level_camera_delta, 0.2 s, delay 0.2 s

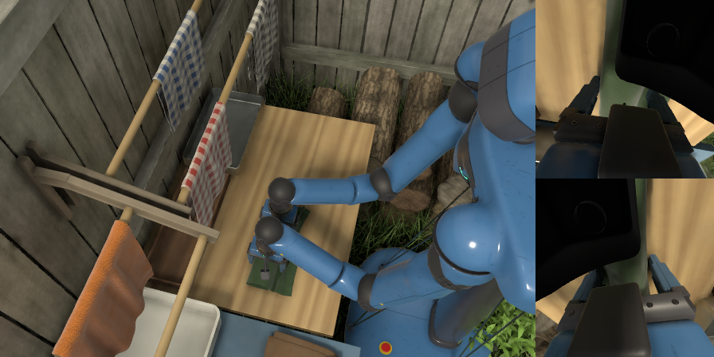R -34 1405 703, -7 100 2, -96 -7 27, 84. L -68 1405 586, -7 100 2, 96 7 -28, 84. Base. Camera 1423, -4 85 53, 100 5 0

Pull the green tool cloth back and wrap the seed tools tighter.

R500501500500500500492 L500500500500500500492 B500500500
